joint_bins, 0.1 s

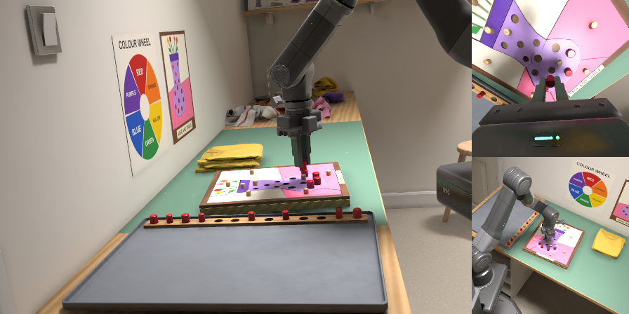R joints 34 45 93 0 43 26, 417 -315 87, 0 1 -100, -86 -51 0, 17. Torso joints 430. Base. Camera 733 960 420, -12 -97 -23, -98 14 -10

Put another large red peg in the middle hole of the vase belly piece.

129 131 127 131 125 123 23 128 128 128 128
